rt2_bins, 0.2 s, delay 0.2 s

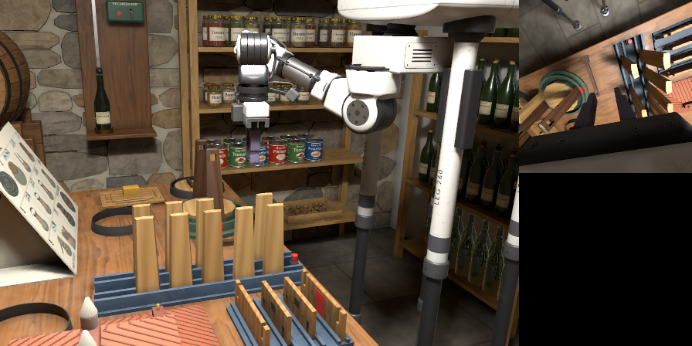R 556 42 246, -1 -3 -100, 15 99 -3, 32. Base. Camera 893 978 502, -34 -90 -29, -94 35 2

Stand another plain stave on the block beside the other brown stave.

0 127 140 116 129 128 134 180 128 128 128
